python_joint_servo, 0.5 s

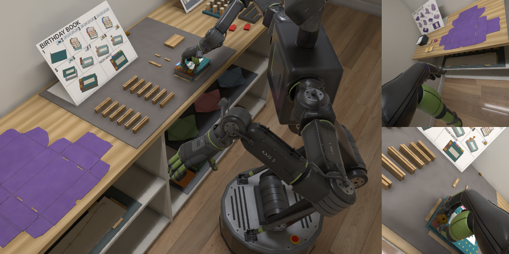R joints 99 80 -124 131 -146 70 -84, 391 -355 858, 0 0 -100, 88 -47 1, 17, tips 15 31 124, 24 63 125, 6 63 125, -10 41 63, -21 40 56. L joints 88 88 -59 119 85 -83 31, 401 389 1099, 0 0 -100, -100 0 0, 96, tips 15 12 123, 21 -106 124, 4 -106 125, -13 -107 122, -28 -104 102. Torso joints 398. Base. Camera 415 1070 1990, -1 -69 -73, -100 3 -2
right.servo_j([1.730, 1.390, -2.165, 2.289, -2.543, 1.214, -1.465])
right.gripper.move(0.017)
right.move_thumb(0.015, 0.031, 0.124)
right.move_index(0.024, 0.063, 0.125)
right.move_middle(0.006, 0.063, 0.125)
right.move_ring(-0.010, 0.041, 0.063)
right.move_little(-0.021, 0.040, 0.056)
left.servo_j([1.530, 1.542, -1.028, 2.075, 1.485, -1.452, 0.539])
left.gripper.move(0.096)
left.move_thumb(0.015, 0.012, 0.123)
left.move_index(0.021, -0.106, 0.124)
left.move_middle(0.004, -0.106, 0.125)
left.move_ring(-0.013, -0.107, 0.122)
left.move_little(-0.028, -0.104, 0.102)
torso.move(0.398)
base.move(0.000, 0.000, 0.000)

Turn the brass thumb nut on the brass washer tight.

right.servo_j([1.592, 1.004, -1.954, 2.021, -2.014, 1.816, -0.450])
right.gripper.move(0.002)
right.move_thumb(0.016, 0.042, 0.120)
right.move_index(0.023, 0.056, 0.123)
right.move_middle(0.006, 0.057, 0.123)
right.move_ring(-0.010, 0.041, 0.058)
right.move_little(-0.021, 0.040, 0.054)
left.servo_j([1.532, 1.541, -1.027, 2.074, 1.486, -1.455, 0.539])
torso.move(0.397)
